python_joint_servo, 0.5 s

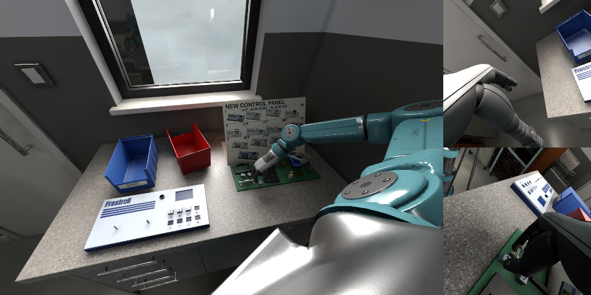R joints 29 92 -58 103 129 -45 -86, 315 -415 48, 0 0 -100, 34 94 0, 11, tips 15 28 125, 15 65 126, 6 44 75. L joints 72 65 -31 124 74 -104 45, 419 320 352, 0 0 -100, -100 0 0, 96, tips 15 12 123, 21 -106 124, 4 -106 125. Torso joints 411. Base. Head -37 41. Camera 105 -50 565, 60 -45 -66, -60 -80 0
right.servo_j([0.504, 1.609, -1.020, 1.797, 2.254, -0.789, -1.504])
right.gripper.move(0.011)
right.move_thumb(0.015, 0.028, 0.125)
right.move_index(0.015, 0.065, 0.126)
right.move_middle(0.006, 0.044, 0.075)
left.servo_j([1.259, 1.139, -0.549, 2.161, 1.289, -1.810, 0.785])
left.gripper.move(0.096)
left.move_thumb(0.015, 0.012, 0.123)
left.move_index(0.021, -0.106, 0.124)
left.move_middle(0.004, -0.106, 0.125)
torso.move(0.411)
base.move(0.000, 0.000, 0.000)
head.move(-0.643, 0.719)

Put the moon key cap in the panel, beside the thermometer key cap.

right.servo_j([0.486, 1.569, -1.035, 1.762, 2.246, -0.772, -1.538])
right.move_index(0.016, 0.065, 0.126)
right.move_middle(0.006, 0.044, 0.074)
